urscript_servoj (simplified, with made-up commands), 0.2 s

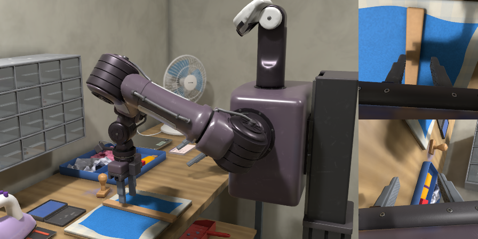R joints -33 35 47 140 -71 2 146, 391 -251 926, 65 57 -50, 38 33 87, 66. L joints 120 16 -122 102 -58 24 -10, 461 39 881, 0 -5 -100, -9 -99 5, 42. Torso joints 641. Base. Camera -146 1047 1405, 38 -89 -24, -92 -39 -1
right: servoj([-0.5695, 0.6044, 0.8147, 2.4391, -1.2356, 0.0272, 2.5547])
right: rq_move(103)
left: servoj([2.0901, 0.2783, -2.1359, 1.7792, -1.0170, 0.4114, -0.1779])
left: rq_move(157)
set_torso([0.641])
set_base([0.000, 0.000, 0.0000])

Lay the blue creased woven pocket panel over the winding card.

right: servoj([-0.5686, 0.6056, 0.8144, 2.4380, -1.2358, 0.0277, 2.5559])
left: servoj([2.0806, 0.1612, -2.1357, 1.6640, -1.0159, 0.4594, -0.1654])
